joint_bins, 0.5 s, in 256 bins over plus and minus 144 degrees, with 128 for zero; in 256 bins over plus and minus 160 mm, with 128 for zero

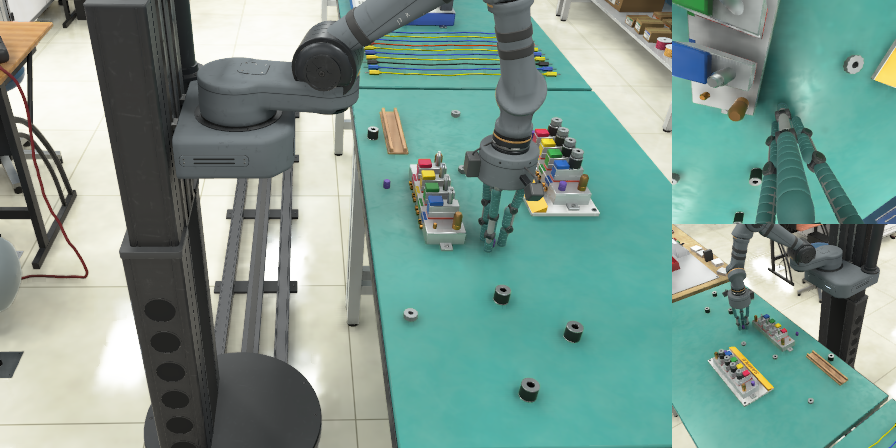R joints 9 4 42 122 -5 18 -166, 525 -95 16, 1 0 -100, 51 86 0, 24. Torso joints 807. Base. Camera 165 -1079 759, 5 81 -58, 100 -5 3

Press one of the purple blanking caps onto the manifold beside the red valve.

128 128 128 128 128 128 128 20 128 128 128 128
